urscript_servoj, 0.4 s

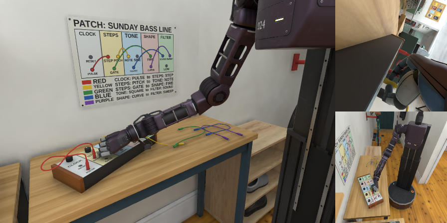R joints 10 19 -14 61 -55 15 -5, 565 -220 57, 87 -33 -37, 35 94 0, 4, tips 14 26 90, 16 48 93, 5 38 53, -8 36 47, -18 35 42. Torso joints 811. Base. Camera 365 401 378, -7 -96 -28, -100 8 -2
servoj([0.1740, 0.3267, -0.2417, 1.0728, -0.9599, 0.2677, -0.0819])
rq_move(242)
set_thumb([0.014, 0.026, 0.090])
set_index([0.016, 0.048, 0.093])
set_middle([0.005, 0.038, 0.053])
set_ring([-0.008, 0.036, 0.047])
set_little([-0.018, 0.035, 0.042])
set_torso([0.811])
set_base([0.000, 0.000, 0.0000])

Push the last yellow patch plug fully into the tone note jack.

servoj([0.1702, 0.3284, -0.2412, 1.0785, -0.9601, 0.2662, -0.0814])
rq_move(218)
set_thumb([0.015, 0.022, 0.090])
set_index([0.014, 0.057, 0.091])
set_middle([0.005, 0.036, 0.060])
set_ring([-0.008, 0.034, 0.052])
set_little([-0.018, 0.033, 0.047])
set_base([0.000, 0.000, 0.0001])
